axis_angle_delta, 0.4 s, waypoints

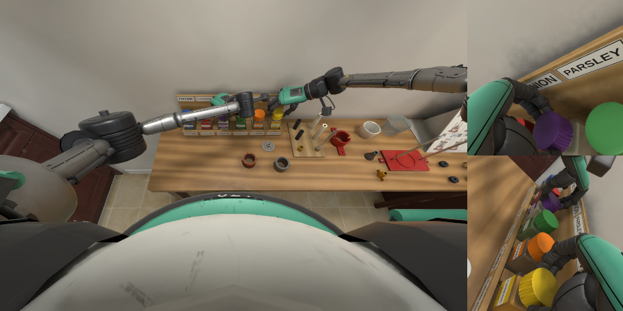R 522 -189 921, 14 17 -98, 9 98 18, 40, tips 14 18 124, 24 73 125, 7 74 125, -10 43 56, -22 42 51. L 519 46 920, 10 23 -97, -86 -47 -20, 39, tips 13 -19 124, 25 -74 125, 6 -73 125, -10 -43 56, -22 -42 51. Base. Head 0 63. Camera 66 0 1434, 44 0 -90, 0 -100 0

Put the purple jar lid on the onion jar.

right position: 0.0 0.2 -0.4; rotation: -0.01 -0.04 -1.00 49.6; gripper: 2.5; thumb: 0.3 2.9 -0.7; index: -0.2 -1.5 -0.3; middle: 0.0 -1.4 -0.4; ring: 0.0 0.0 0.0; little: 0.0 0.0 0.0
left position: 0.2 0.0 -0.3; rotation: 0.05 0.00 -1.00 49.3; gripper: 2.4; thumb: 0.4 -2.8 -0.8; index: -0.2 1.4 -0.3; middle: 0.0 1.4 -0.5; ring: 0.0 0.0 0.0; little: 0.0 0.0 0.0
base: 0.0 0.0 0.0
